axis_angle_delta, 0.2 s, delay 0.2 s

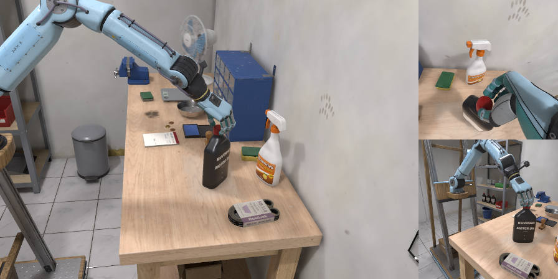R 961 -76 1118, 12 32 -94, 89 -46 -4, 29, tips 15 24 124, 21 67 126, 4 69 125, -12 63 122, -28 64 110. Camera 710 -1073 1649, 19 85 -50, 98 -18 6

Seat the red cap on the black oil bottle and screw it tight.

position: 0.0 0.0 -0.1; gripper: 1.0; thumb: 0.1 0.9 -0.2; index: 0.0 -0.6 -0.1; middle: 0.0 -0.4 -0.1; ring: 0.0 -0.1 0.0; little: 0.0 0.0 0.0
